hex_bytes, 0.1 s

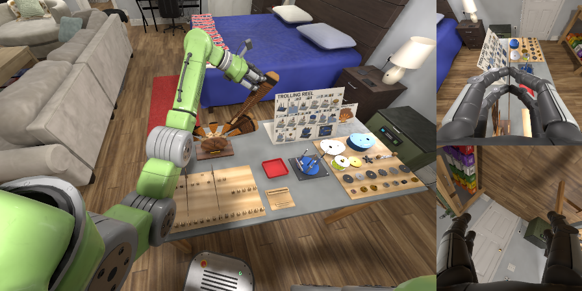R 771 527 -88, 64 77 -2, -50 44 75, 126, tips 18 -74 147, 18 74 147, -18 74 147, -18 -74 147. L 153 340 568, 83 54 15, 16 4 -99, 0, tips 18 5 145, 18 -6 146, -18 -5 146, -18 5 145. Base. Head 12 52. Camera 803, 0 79 62, 100 0 0

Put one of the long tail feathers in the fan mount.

80080080080080080000080080080080080080080080080080080080076371C7BC810831817FFF800800800800800800800800800800800800800800800800800
